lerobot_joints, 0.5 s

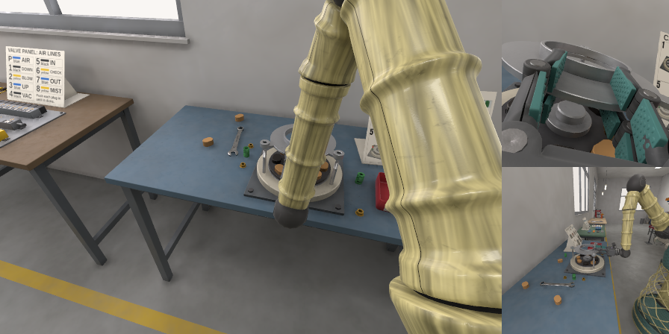R joints 133 6 2 134 -154 -98 -5, 701 -349 156, 86 -50 7, -50 -86 0, 49. Torso joints 568. Base. Camera 135 -26 608, 75 -21 -62, -28 -96 0
{"j1.pos": 132.8, "j2.pos": 6.5, "j3.pos": 1.9, "j4.pos": 134.2, "j5.pos": -153.6, "j6.pos": -98.0, "j7.pos": -4.8, "grip.pos": 44, "t1.pos": 568.0, "forward.pos": 0.0, "left.pos": 0.0, "turn_left.pos": 0.0}

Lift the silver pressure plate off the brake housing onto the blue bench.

{"j1.pos": 135.8, "j2.pos": -2.2, "j3.pos": 0.7, "j4.pos": 134.7, "j5.pos": -147.6, "j6.pos": -95.7, "j7.pos": 0.1, "grip.pos": 44, "t1.pos": 568.3, "forward.pos": 0.0, "left.pos": 0.0, "turn_left.pos": 0.0}
